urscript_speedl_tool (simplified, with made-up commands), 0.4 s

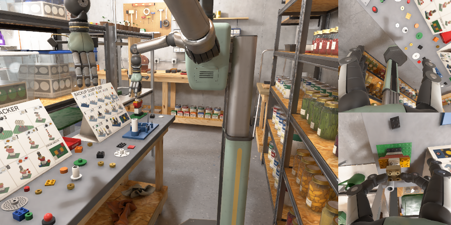R -229 329 1817, 1 100 0, -29 0 -96, 25, tips 0 -23 129, 23 78 145, 0 19 131, -23 78 145. L -281 105 834, 0 100 0, -47 0 88, 126, tips 0 76 145, 23 -74 147, 0 -74 147, -23 -74 147. Base. Camera 502, 0 25 97, 100 -1 0

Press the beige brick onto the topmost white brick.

right: speedl(in_tool([0.002, -0.001, 0.004, 0.00, 0.00, 0.01]), a=5)
right: rq_move(234)
right: set_thumb([0.000, 0.003, -0.002])
right: set_index([0.000, 0.000, 0.000])
right: set_middle([0.000, -0.004, -0.001])
right: set_ring([0.000, 0.000, 0.000])
left: speedl(in_tool([0.000, 0.000, 0.000, 0.00, 0.00, 0.00]), a=5)
left: rq_move(0)
left: set_thumb([0.000, 0.000, 0.000])
left: set_index([0.000, 0.000, 0.000])
left: set_middle([0.000, 0.000, 0.000])
left: set_ring([0.000, 0.000, 0.000])
set_base([0.000, 0.000, 0.000])
